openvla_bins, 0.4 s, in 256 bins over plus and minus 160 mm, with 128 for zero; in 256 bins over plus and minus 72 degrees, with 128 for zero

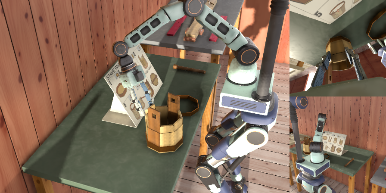R 8 50 1511, 40 89 24, 62 -45 64, 57. Base. Camera 1856, -3 -82 -57

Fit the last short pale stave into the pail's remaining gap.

132 136 129 131 126 131 88 128 128 128
